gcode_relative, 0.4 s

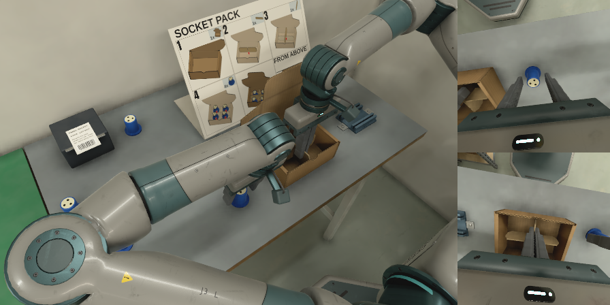R 466 4 46, -1 0 -100, -2 100 0, 2. L 459 201 39, 26 0 -97, -1 100 0, 60. Base. Camera 136 455 694, 52 -36 -78, -56 -83 0

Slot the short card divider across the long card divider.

T1 G91 G1 X0.4 Y-0.5 Z-0.7 A-0.1 B0.1 C0.0 S16.9
T2 G91 G1 X0.0 Y0.3 Z0.3 A0.0 B0.0 C0.0 S24.7
